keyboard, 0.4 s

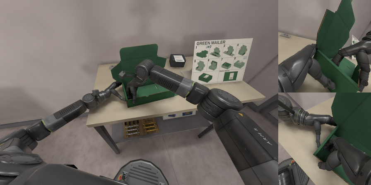R -50 454 369, -6 91 -42, -48 34 81, 55, tips 15 12 124, 18 82 125, 4 81 125, -12 82 121, -28 85 109. L -86 452 445, 93 34 9, -2 30 -95, 96, tips 16 26 115, 21 -120 116, 4 -120 117, -12 -121 113, -28 -116 93. Base. Head 13 45. Camera 1383, -1 73 68, 100 1 0

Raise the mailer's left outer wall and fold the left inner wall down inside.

R> a3 r1 s1 x15 thumb 1 0 1 index 2 0 1 L> d2 w1 x1 index 0 0 -1
